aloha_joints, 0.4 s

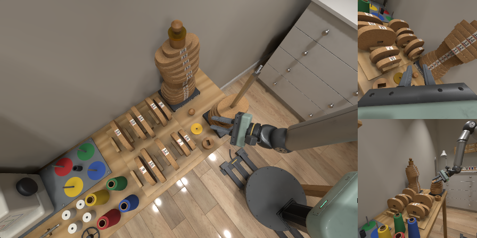R joints -9 40 13 128 -6 -54 130, 583 233 169, 82 43 -38, 57 -53 63, 26. Torso joints 541. Base. Camera 505 450 756, 28 -19 -94, -61 -79 -2
[-0.158, 0.693, 0.228, 2.236, -0.104, -0.941, 2.261, 0.23, 0.541, 0.000, 0.000, 0.000]

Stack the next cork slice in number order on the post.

[-0.300, 0.748, 0.290, 2.135, 0.334, -0.865, 2.362, 0.23, 0.543, 0.000, 0.000, 0.000]
